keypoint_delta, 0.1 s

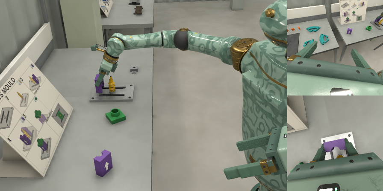R -243 724 1341, -50 87 1, 3 1 100, 56. L 173 472 510, -82 50 29, 43 20 88, 110. Base. Camera 1664, -2 52 85, 100 5 0

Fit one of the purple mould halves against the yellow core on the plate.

R497505501500499511500499490 L500500500 B500500500
